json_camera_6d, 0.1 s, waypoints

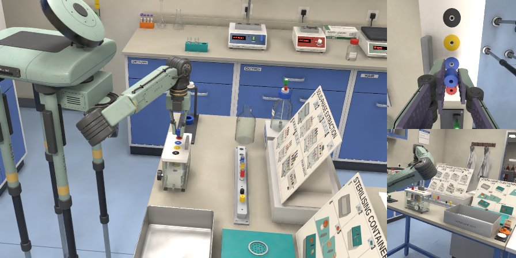R -57 3 1665, -2 88 48, -100 -6 7, 16. Base. Camera 1026, 3 -87 -49
{"arm": {"position": [-0.057, 0.003, 1.665], "rotation": [-0.090, 0.479, -0.873, -0.996, -0.063, 0.068], "gripper": 0.016}, "base": [0.000, 0.000, 0.000]}

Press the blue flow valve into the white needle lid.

{"arm": {"position": [-0.058, 0.013, 1.671], "rotation": [-0.088, 0.484, -0.871, -0.996, -0.068, 0.063], "gripper": 0.007}, "base": [0.000, 0.000, 0.000]}
